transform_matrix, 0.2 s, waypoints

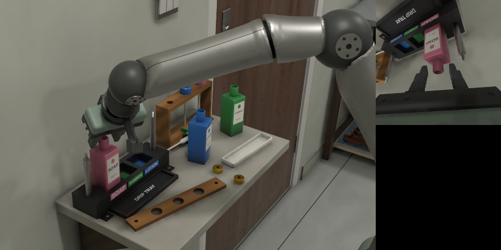R 626 235 155, 54 -23 -81, 40 92 0, 42. Camera -46 937 742, 48 -72 -50, -83 -56 2
matrix: -0.742 0.398 0.539 0.626 0.324 0.917 -0.231 0.235 -0.586 0.003 -0.810 0.155; gripper: 0.042

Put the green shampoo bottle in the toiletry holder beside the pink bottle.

matrix: -0.745 0.392 0.539 0.614 0.317 0.920 -0.230 0.229 -0.586 0.000 -0.810 0.170
